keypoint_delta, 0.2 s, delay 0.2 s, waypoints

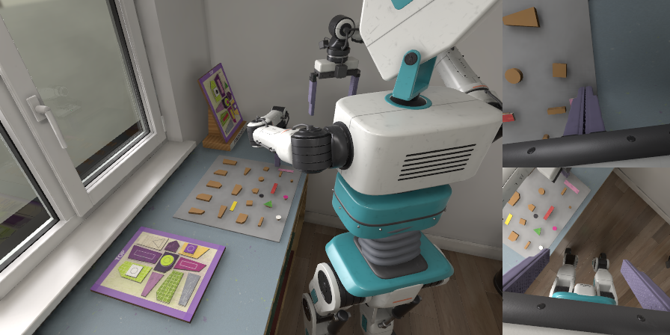R 259 439 935, 0 100 0, 98 0 20, 128. L 96 805 1133, 0 100 0, 30 0 96, 1. Base. Camera 1590, -2 59 81, 100 4 0

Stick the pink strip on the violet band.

R500500499 L510474491508500530490500471 B500500500
